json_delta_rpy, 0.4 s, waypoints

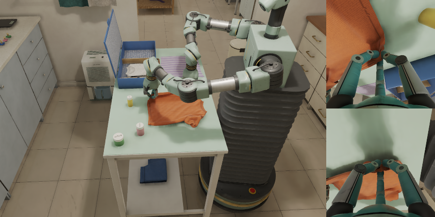R 399 -43 909, 1 -8 -100, -84 53 -6, 6, tips 0 -7 148, 8 8 149, -13 7 145. L 618 35 893, 7 -18 -98, 95 30 1, 4, tips 0 7 148, 10 -6 147, -7 -7 148. Base. Camera 397 1230 1855, 9 -74 -66, -99 -12 -1

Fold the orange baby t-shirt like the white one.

{"right": {"position": {"x": -4.3, "y": 34.7, "z": 0.0}, "rotation": {"roll": -8.9, "pitch": -1.6, "yaw": 0.1}, "grip": 0.00, "thumb": {"thumb_x": 0.0, "thumb_y": 10.8, "thumb_z": -5.8}, "index": {"index_x": -13.3, "index_y": -10.8, "index_z": -8.0}, "middle": {"middle_x": 7.7, "middle_y": -4.1, "middle_z": -3.8}}, "left": {"position": {"x": -4.2, "y": 17.6, "z": 0.0}, "rotation": {"roll": -8.7, "pitch": -0.2, "yaw": -0.1}, "grip": 0.00, "thumb": {"thumb_x": 0.0, "thumb_y": -10.9, "thumb_z": -5.7}, "index": {"index_x": -10.2, "index_y": 6.9, "index_z": -6.0}, "middle": {"middle_x": 12.9, "middle_y": 10.1, "middle_z": -8.0}}, "base": {"forward": 0.0, "left": -0.2, "turn_left": 0.0}}
